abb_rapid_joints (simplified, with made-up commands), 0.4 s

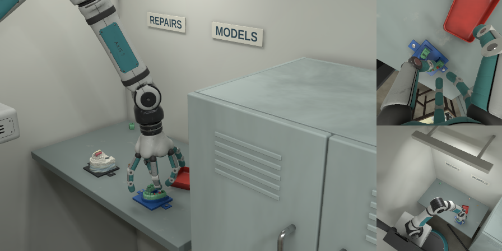R joints 36 41 115 -3 19 70, 451 -293 66, 6 -7 -100, -25 -97 5, 33, tips 0 -24 147, 95 -31 138, 14 20 146, -14 20 147, -75 -24 148. Torso joints 809. Base. Camera -341 -1144 695, 68 63 -37, 67 -74 -2
MoveAbsJ [36.4,40.7,114.6,-2.6,19.5,70.2], v10, fine, tool0;
g_MoveTo 32.9;
Set_thumb [0.0,-24.5,146.8];
Set_index [94.7,-31.0,138.0];
Set_middle [14.3,20.0,146.3];
Set_ring [-14.4,19.7,146.7];
Set_little [-74.5,-24.0,148.2];
Set_torso [809.1];
Set_base [0.0,0.0,0.0];

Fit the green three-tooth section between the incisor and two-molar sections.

MoveAbsJ [27.4,37.5,115.1,-1.8,22.3,56.4], v300, fine, tool0;
Set_thumb [0.0,-24.4,146.9];
Set_index [103.8,-34.0,133.8];
Set_middle [14.4,20.1,146.3];
Set_ring [-14.2,19.6,147.4];
Set_little [-62.8,-20.2,147.9];
